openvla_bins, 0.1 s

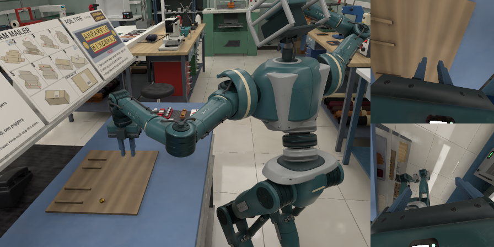R 524 -361 1464, 4 90 43, 90 -22 38, 110. L -211 107 1110, 6 91 42, 99 1 -15, 27. Base. Camera 646, -5 -90 -43

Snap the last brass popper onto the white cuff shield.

128 128 128 128 128 128 255 120 137 110 128 128 128 63 128 128 128
